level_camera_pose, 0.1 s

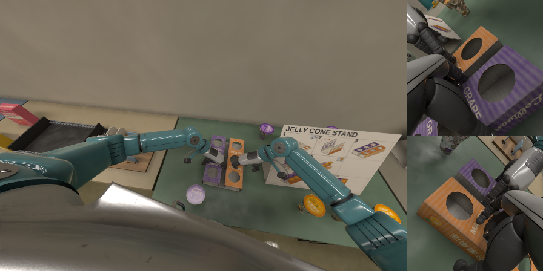R 192 600 251, 11 99 -2, -97 11 22, 43, tips 15 8 118, 15 88 118, 6 44 74. L 53 630 281, 0 100 0, -98 0 22, 66, tips 14 10 124, 15 -98 126, 6 -44 69. Base. Head 19 53. Camera 666, 0 80 60, 100 0 0
R548650313511599498403511522043t500500500i500500500m500500500 L513658320500600500402500522066t500500500i500500500m500500500 B500500500 E500500

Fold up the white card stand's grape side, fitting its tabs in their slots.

R549651312513599497403514521046i499507501 L513655321500600500402500522064i500501501m500500499
